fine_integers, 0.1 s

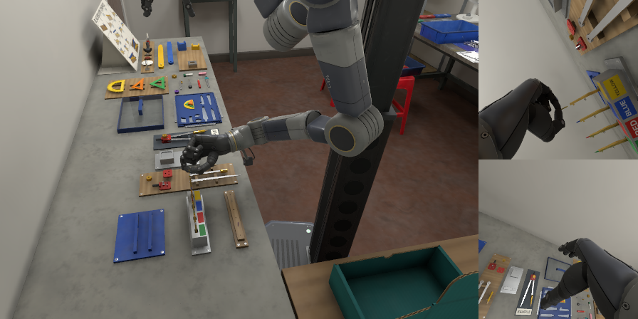R 427 -43 469, 0 0 -100, 100 0 0, 96, tips 15 -12 123, 21 106 124, 4 106 125, -13 107 122, -28 104 102. L 365 202 137, 42 89 -17, -90 43 1, 0, tips 18 -39 106, 19 -51 108, 7 -44 68, -10 -41 61, -22 -40 55. Base. Camera 187 850 700, 5 -78 -62, -100 -7 0
42666,-4313,46866,22216,22212,-41,9600,1492,-1202,12306,2112,10563,12425,394,10632,12533,-1256,10667,12163,-2816,10435,10224,36470,20165,13724,-9632,15350,8250,0,1759,-3916,10611,1919,-5093,10788,675,-4370,6827,-1032,-4093,6067,-2152,-4028,5481,0,0,0

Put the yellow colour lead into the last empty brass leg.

42664,-4307,46866,22215,22211,-46,9600,1492,-1200,12307,2112,10562,12425,393,10631,12533,-1256,10666,12164,-2816,10434,10224,36471,20073,13396,-9698,15406,8186,50,1826,-4178,10471,1937,-4883,10673,666,-4366,6812,-1053,-4123,6069,-2107,-4024,5464,6,-1,-1
